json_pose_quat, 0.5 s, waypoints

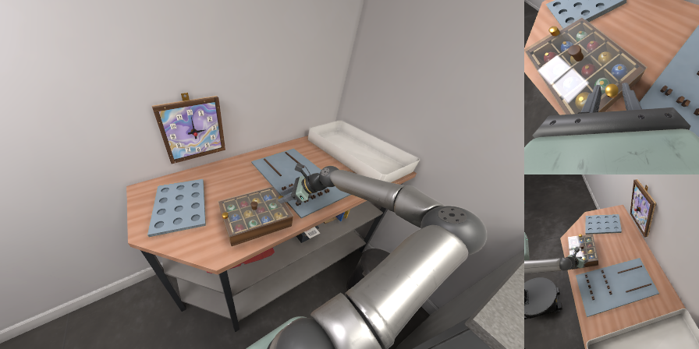R 514 -261 92, 52 53 -67, 71 -71 0, 39. Camera 8 109 704, 69 -37 -62, -47 -88 0
{"arm": {"position": [0.514, -0.261, 0.092], "rotation": [0.158, -0.843, -0.350, -0.376], "gripper": 0.039}}

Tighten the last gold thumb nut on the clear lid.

{"arm": {"position": [0.516, -0.259, 0.090], "rotation": [0.111, -0.882, -0.379, -0.256]}}
